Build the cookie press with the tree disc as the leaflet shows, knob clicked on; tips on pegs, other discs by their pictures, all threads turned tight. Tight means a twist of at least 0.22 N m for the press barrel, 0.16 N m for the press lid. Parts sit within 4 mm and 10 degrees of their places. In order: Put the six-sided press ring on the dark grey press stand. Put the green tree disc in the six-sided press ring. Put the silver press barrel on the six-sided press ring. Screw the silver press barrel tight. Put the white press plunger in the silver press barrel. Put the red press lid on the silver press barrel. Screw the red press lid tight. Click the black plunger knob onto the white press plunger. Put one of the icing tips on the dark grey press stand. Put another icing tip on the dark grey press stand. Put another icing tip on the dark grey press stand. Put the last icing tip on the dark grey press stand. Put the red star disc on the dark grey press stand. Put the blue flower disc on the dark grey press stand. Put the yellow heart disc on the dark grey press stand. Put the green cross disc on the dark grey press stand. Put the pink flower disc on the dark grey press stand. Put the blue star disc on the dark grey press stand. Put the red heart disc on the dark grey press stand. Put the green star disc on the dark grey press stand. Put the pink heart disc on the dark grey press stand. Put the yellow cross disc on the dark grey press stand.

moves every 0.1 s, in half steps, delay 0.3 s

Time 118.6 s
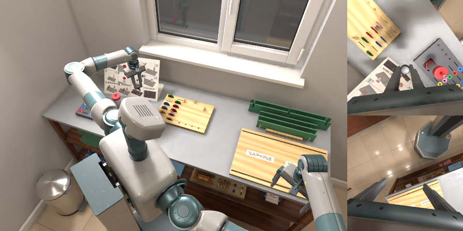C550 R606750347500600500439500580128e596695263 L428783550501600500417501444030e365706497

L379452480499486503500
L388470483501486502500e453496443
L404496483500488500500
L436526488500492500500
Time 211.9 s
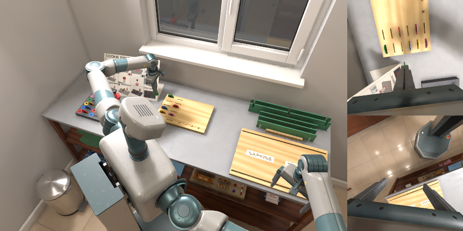C550 R606750347500600500439500580128e596695263 L455799553500600501463500407001e384714508

L364496509
L364496509501500502500e440468456
L364496509e443472453
L364498507
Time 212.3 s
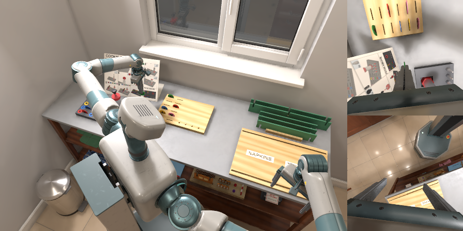C550 R606750347500600500439500580128e596695263 L430799555499600500463500407001e370707500

L364498507
L364498507501500502500
L364498507
L364496507
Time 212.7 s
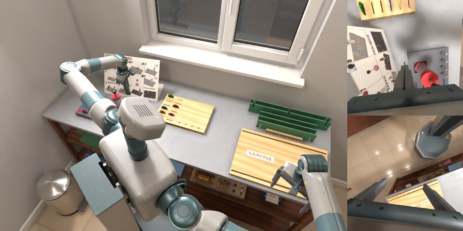C550 R606750347500600500439500580128e596695263 L403799557498600500463500407001e358700490

L364496507
L364498507e480494476
L364498507503498501500e481500479
L368506508e488512490
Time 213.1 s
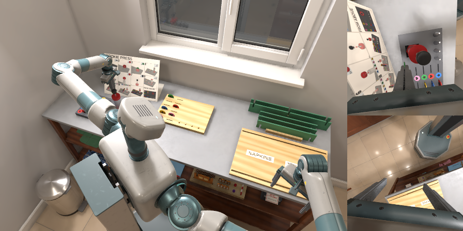C550 R606750347500600500439500580128e596695263 L382799558498600500463500407001e354697486

L376518507501500504500
L401540506
L430558503
L462568502
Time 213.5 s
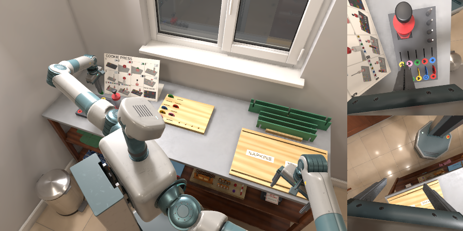C550 R606750347500600500439500580128e596696263 L355800560498600501463500407001e350698482

L480564499
L493542498
hold
hold
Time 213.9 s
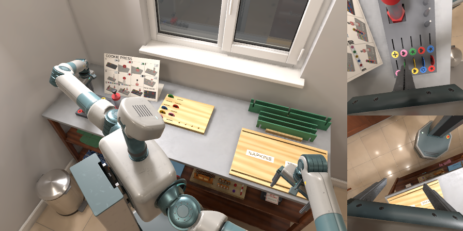C550 R606750347500600500439500580128e596696263 L344809561497600501463500407001e353702485

hold
hold
hold
hold
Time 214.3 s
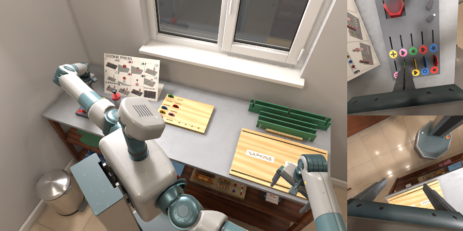C550 R606750347500600500439500579128e596696263 L343815561496600501463500407001e355704488

hold
L501502497501498497500
L501506497
L501516497
L499522498
L499526498
L499524498
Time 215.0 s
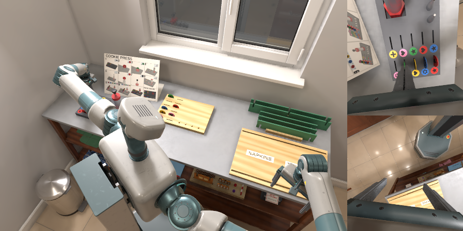C550 R606750347500600500439500580128e596696263 L343816561497600501464500407001e355704488

L502516499502500499500
L499506498
hold
hold
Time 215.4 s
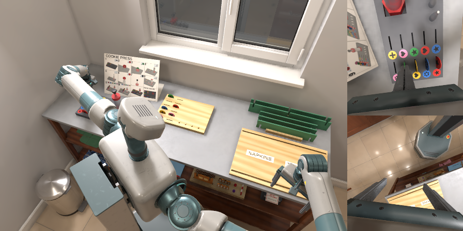C550 R606750347500600500439500580128e596696263 L343820561498600501464500407001e357706490

hold
L499498498500500500513
hold
hold
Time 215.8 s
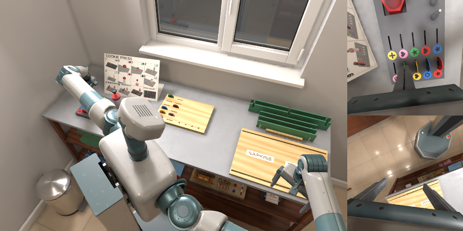C550 R606750347500600500439500580128e596696263 L343821561498600502464501407001e357706490

hold
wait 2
L501468497
L506440500
L528418506
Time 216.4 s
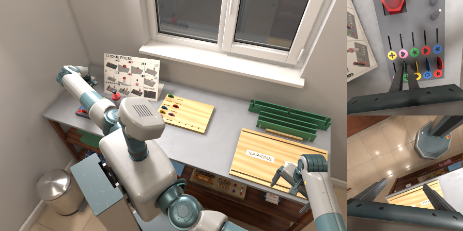C550 R606750347500600500439500580128e596696263 L343821561498600502464501407014e358706490

L559420514e483480483
L593442520
L616470522
L626490516
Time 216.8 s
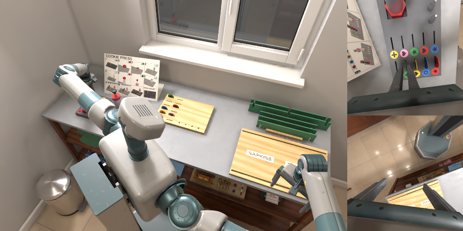C550 R606750347500600500439500579128e596696263 L345813561498600502464501407014e354703487

L631496507499500498500
L633494494
L630492482
L628494470499502498500
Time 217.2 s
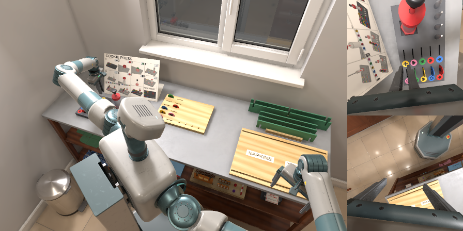C550 R606750347500600500439500580128e596695263 L363806565497600502464501407014e355701488

L626494460
L623494451
L620494443499500498503
L617494436e511512511
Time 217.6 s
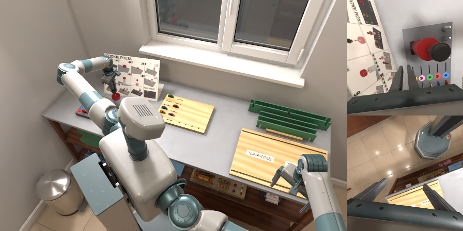C550 R606750347500600500439500580128e596695263 L389806562498600502463501407014e359702491

L615494430
L612494429
L611496427
L611496427497500499500
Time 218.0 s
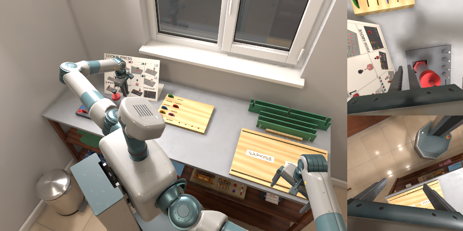C550 R606750347500600500439500580128e596696263 L411805553498600501463501407017e361703493

L611496427
L611496427
L611494427
L611496427499500498500
